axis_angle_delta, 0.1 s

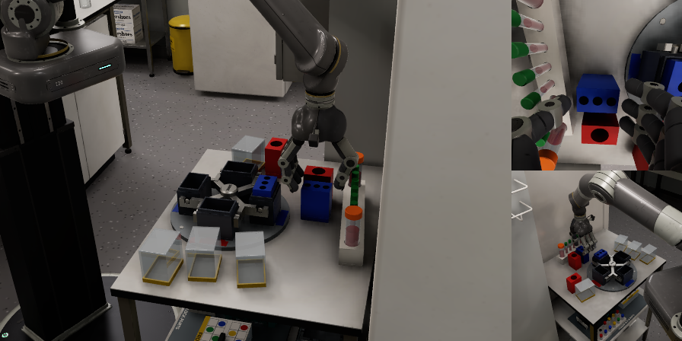R 670 240 941, 0 0 -100, -90 -43 0, 70, tips 0 -48 175, 30 46 178, 0 46 178, -30 46 178. Base. Camera 1343 -735 1637, -57 65 -50, 76 65 -2

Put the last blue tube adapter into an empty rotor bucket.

position: 0.0 0.0 -1.3; rotation: 0.38 -0.92 -0.15 0.1; gripper: 7.1; thumb: 0.0 0.0 0.0; index: 0.0 0.0 0.0; middle: 0.0 0.0 0.0; ring: 0.0 0.0 0.0
base: 0.0 0.0 0.0
